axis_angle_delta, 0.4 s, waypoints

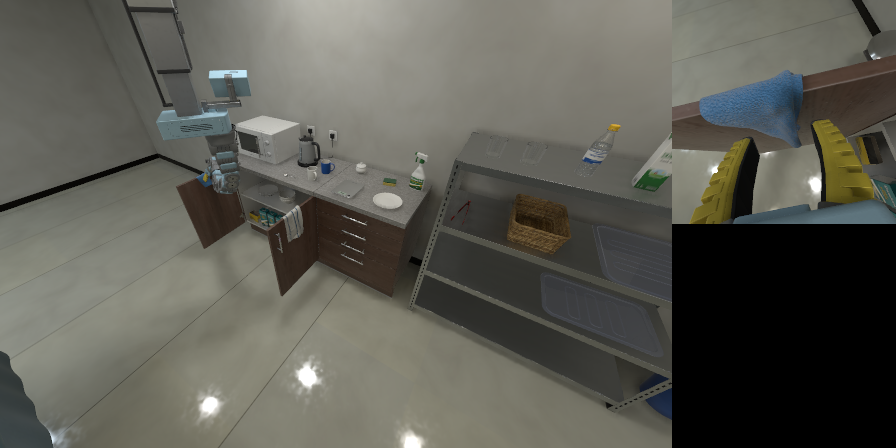R -109 638 802, -39 48 -79, 78 63 0, 61. Base. Camera 202 -1512 1816, 29 73 -62, 93 -36 0

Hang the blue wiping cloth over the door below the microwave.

position: 3.1 -4.2 2.1; rotation: 0.34 0.72 -0.60 2.1; gripper: 8.9
base: 0.0 0.0 0.0
